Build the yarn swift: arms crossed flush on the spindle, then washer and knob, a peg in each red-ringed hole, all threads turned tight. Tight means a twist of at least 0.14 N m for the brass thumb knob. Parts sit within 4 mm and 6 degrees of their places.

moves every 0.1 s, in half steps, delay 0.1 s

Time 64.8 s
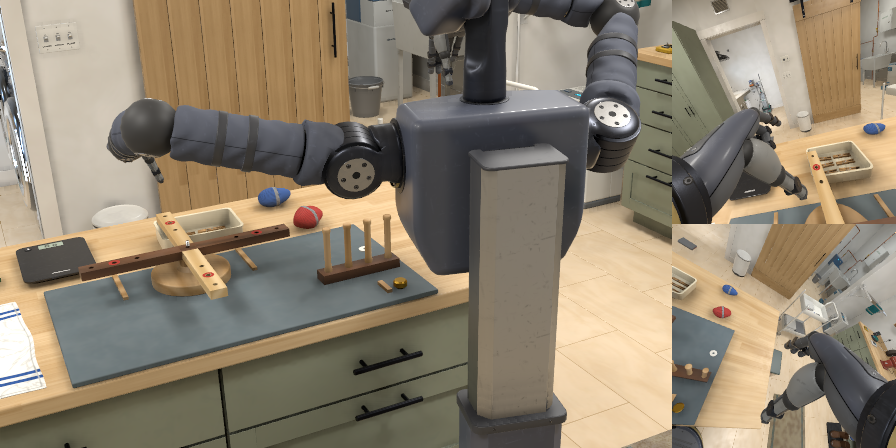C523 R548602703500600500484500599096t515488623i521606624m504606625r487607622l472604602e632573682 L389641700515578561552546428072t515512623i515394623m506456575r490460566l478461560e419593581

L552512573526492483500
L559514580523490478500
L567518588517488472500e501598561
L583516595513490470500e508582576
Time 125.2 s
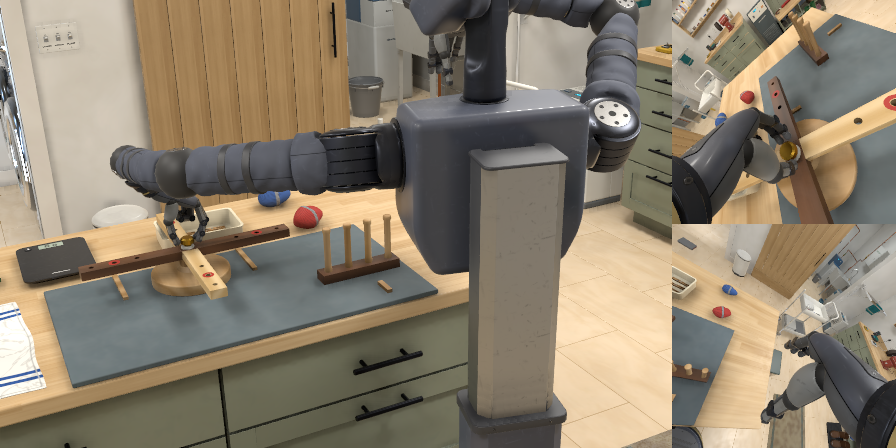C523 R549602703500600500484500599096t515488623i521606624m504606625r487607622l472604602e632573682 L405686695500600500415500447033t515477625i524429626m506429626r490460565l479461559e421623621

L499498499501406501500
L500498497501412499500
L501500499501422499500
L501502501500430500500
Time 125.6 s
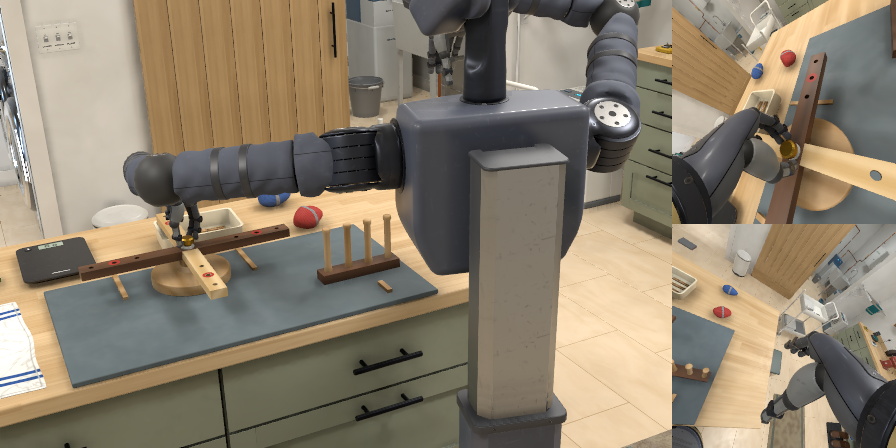C523 R548602702500600500484500599096t515488623i521606624m504606625r487607622l472604602e632573682 L404686694500600500465500406033t515477625i524429626m506429626r490460566l479461560e416619602

L501500501500434500500
L501498501501436499500
L500498500501438499500
L500500500500438500500
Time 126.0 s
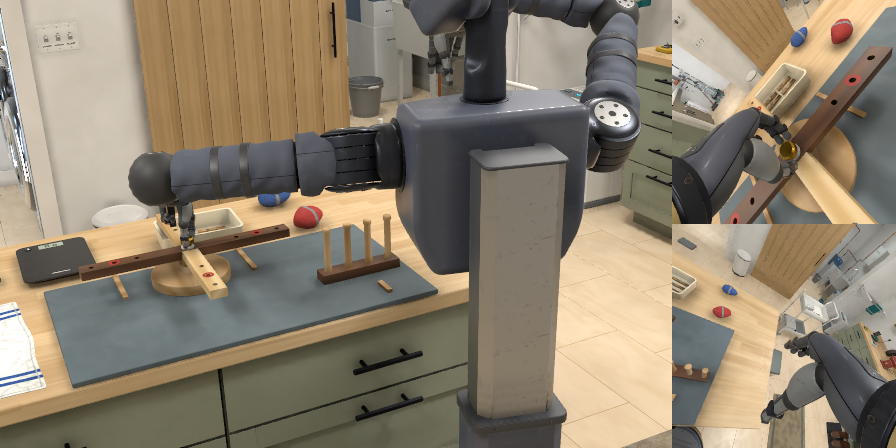C523 R548602703500600500484500599096t515488623i521606624m504606625r487607622l472604602e632573682 L405686695500600500520500402033t515477625i524429626m506429626r490460566l479461560e416616594

L500500500500436500500
L500500500500432500500
L499500501500424500500e500502531
L499500501500410500500
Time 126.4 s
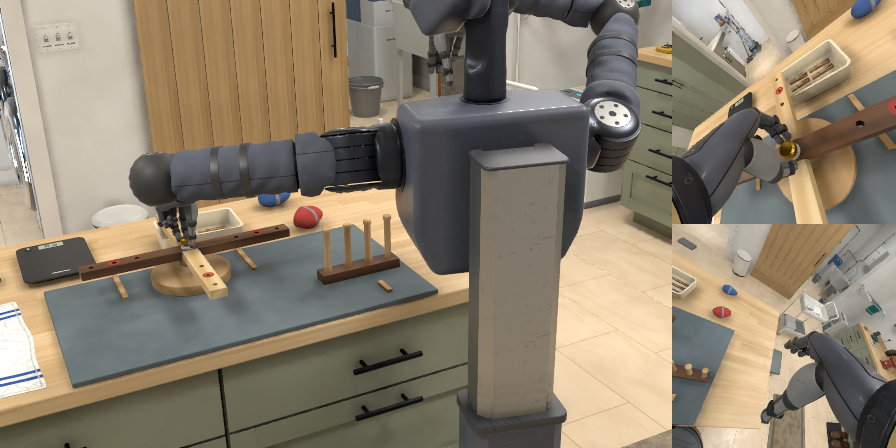C523 R549602703500600500484500599096t515488623i521606624m504606625r487607622l472604602e632573682 L405686694501600500560499420033t515477625i524429626m506429626r490460566l479461560e416617596

L499498501500400500500
L500500500499394501500
L500500500499392501500
L500500500500392500500e526518592
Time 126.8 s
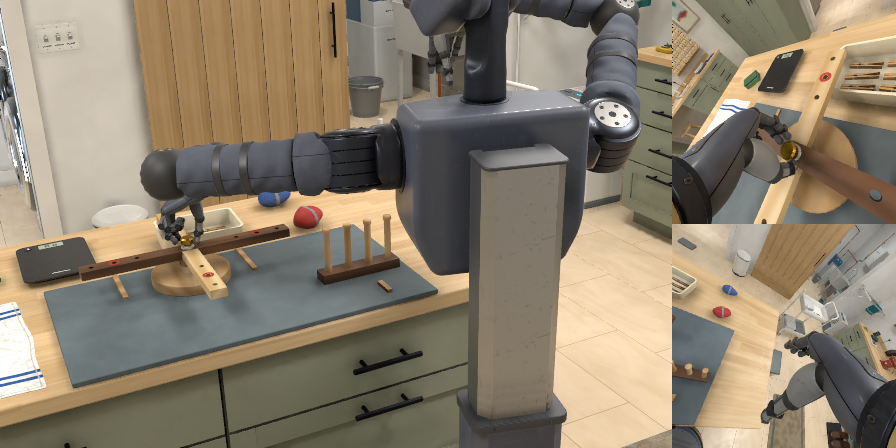C523 R549602703500600500484500599096t515488623i521606624m504606625r487607622l472604602e632573682 L404686695500600501600500494033t515477625i524429626m506429626r490460566l479461560e419621614

L500502500499392499500
L501502499499392499500
L501502499499392499500e543516587
L501500499499394499500
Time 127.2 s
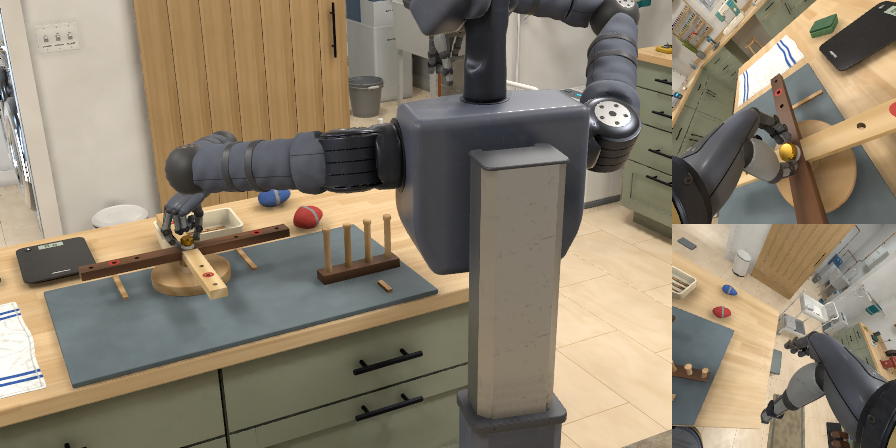C523 R549602703500600500484500599096t515488623i521606624m504606625r487607622l472604602e632573682 L404686695500600501579500562033t515477625i524429626m506429626r490460566l479461560e424624628

L503498500499404499500t500494500i500506500m500506500
L504502499499426499500
L501500499500452500500t500494500i500506500m500506500e525496534
L499500499500478500500t500499500i500506500m500506500
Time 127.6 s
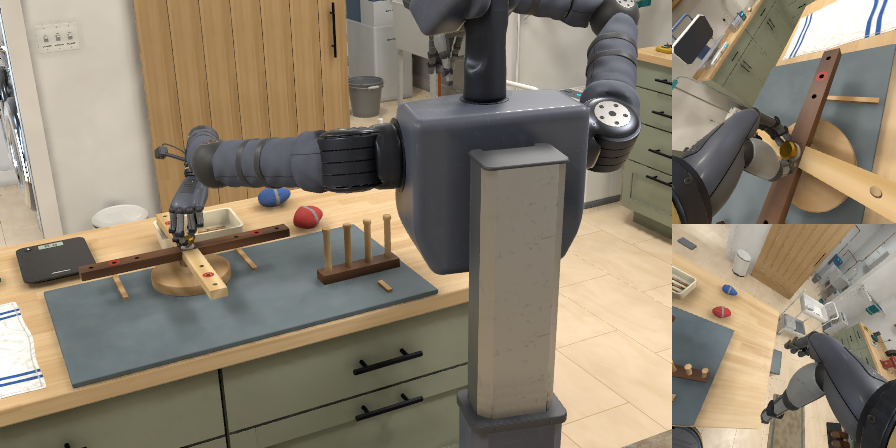C523 R549602703500600500484500599096t515488623i521606624m504606625r487607622l472604602e632573682 L405686695501600500525500597025t514474625i524434626m506434626r490460566l479461560e434627644

Lt501496499i499502499m500502499
Lt502490498i499504499m500505498r500500499l500500499
L500500500500512500500t503483496i499505498m500506497r500500497l500500497
L499500499499532501500t503481495i499507498m500507497
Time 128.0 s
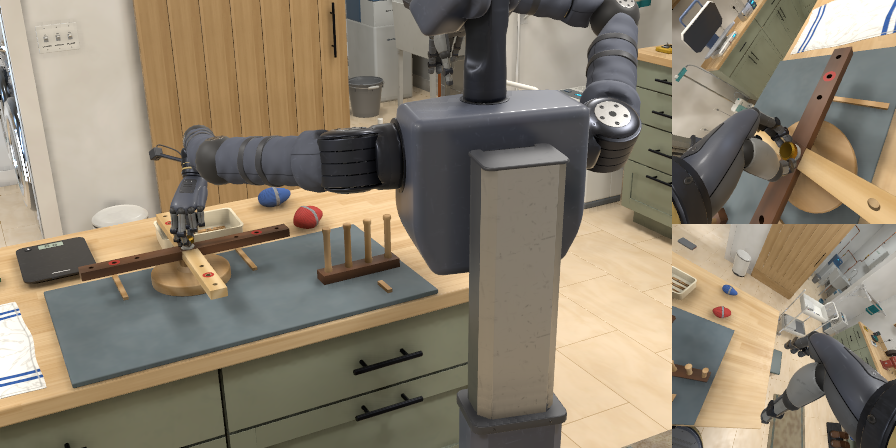C523 R548602703500600500484500599096t515488623i521606624m504606625r487607622l472604602e632573682 L405686695501600500521500598023t514474625i524436626m506435626r490460565l479461559e435626646

L499500499501558501500t502481495i499509498m500509497r500500497
L497498497501584501500r500500497l501499498
L497498497500602500500t501483495l501499498
L497500500500606500500r500500497l501499498e457476428
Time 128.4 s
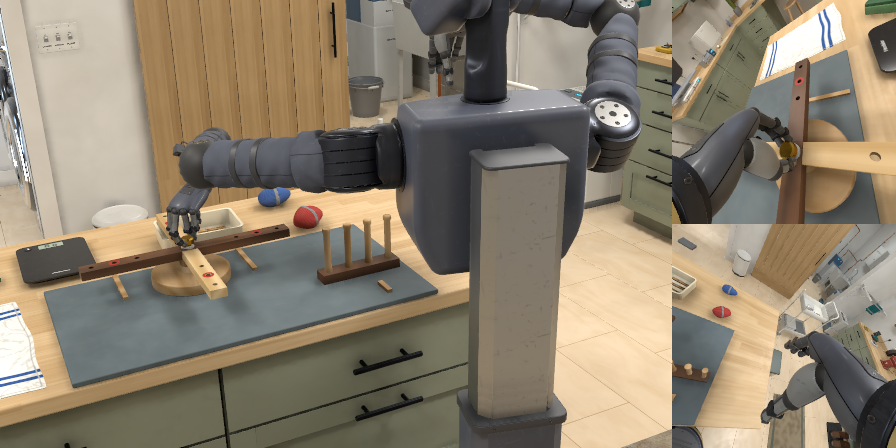C523 R549602703500600500484500599096t515488623i521606624m504606625r487607622l472604602e632573682 L405686695500600500566500575021t515473625i524437626m506436626r490460561l479460556e429625637

L497500500500606500500r500500497l500500498
L497500500500606500500
L499500501500608500500i498507498r500499497l500500498
L499500501500608500500
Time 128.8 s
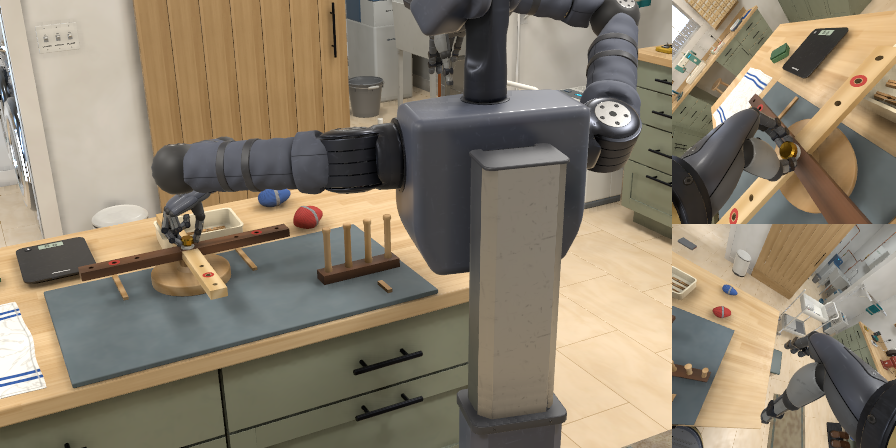C523 R549602703500600500484500599096t515488623i521606624m504606625r487607622l472604602e632573682 L404686695500600500600500503021t515473625i524437626m506436626r490460559l479460553e420620619

L500500500500608500500
L500500500501608499500t500482495r499499499l500499499
L500500500501600499500
L500500500501584499500
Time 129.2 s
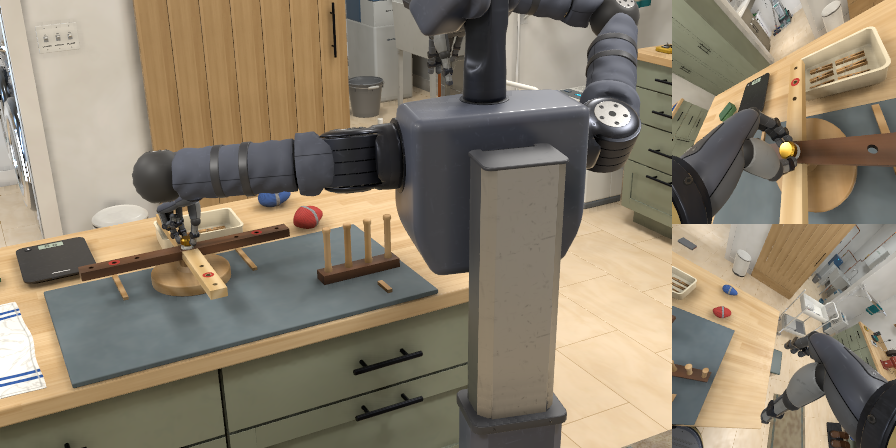C523 R548602703500600500484500599096t515488623i521606624m504606625r487607622l472604602e632573682 L404686695500600499570499429021t516472625i524436626m506436626r490459557l479459552e416617601

L500500500501570499500r500498499l500499499
L500500500500566500500
L500500500500564500500
L500500500501562499500
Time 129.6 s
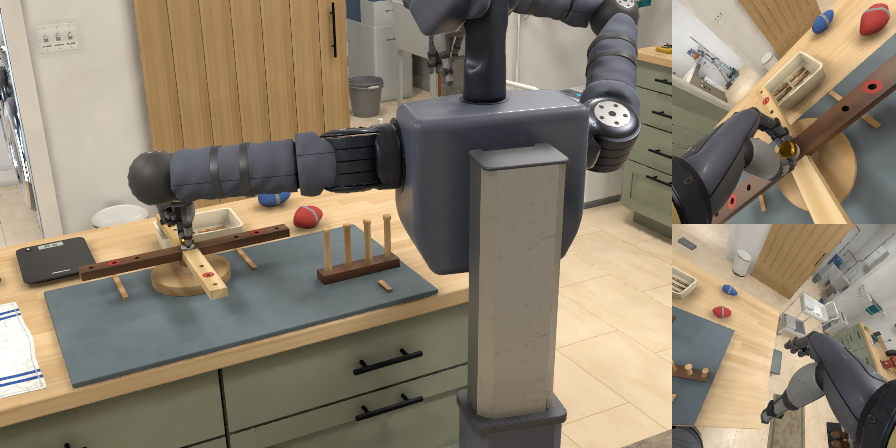C523 R548602703500600500484500599096t515488623i521606624m504606625r487607622l472604602e632573682 L405686695500600499523499403021t516472625i524436626m506436626r490457556l478458551e416616595

L500500500501560499500
L500500500500564500500e500504528
L500500500500568500500
L500500500500572500500
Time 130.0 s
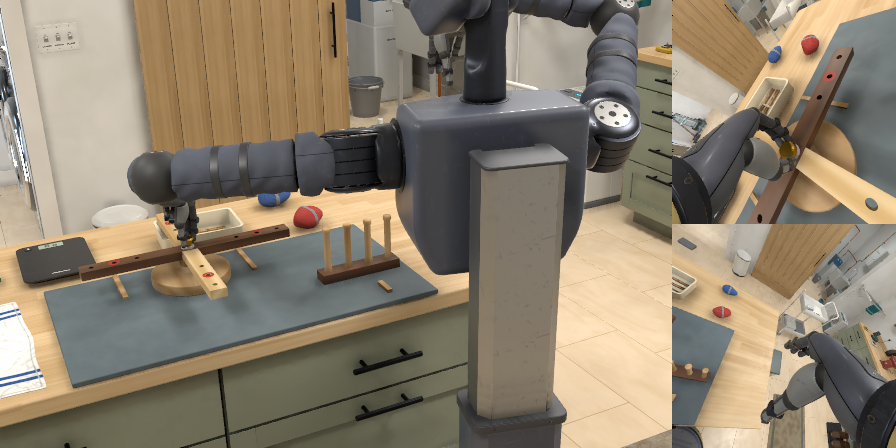C523 R549602703500600500484500599096t515488623i521606624m504606625r487607622l472604602e632573682 L405686695500600500469500405021t516472625i524436626m506436626r490457556l478458551e416617600

L500500500500584500500t499483495i499509497
L500500500500598500500
L501500499501588501500
L501500499501568501500t499485496i499507498m500508497
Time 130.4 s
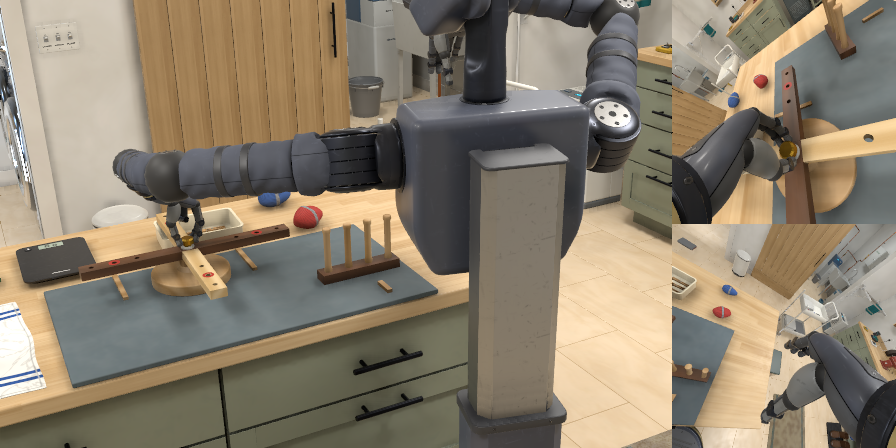C523 R548602703500600500484500599096t515488623i521606624m504606625r487607622l472604602e632573682 L405686695500600500421500438021t515472625i524436626m506436626r490457556l478458551e418621613

L501498499499542501500t500493498i499503499m500504498
Lt501500500i500499500m500499500
Lt501501500i500498500m500498500
L500496497500500500500t500502500i500497500m500497500
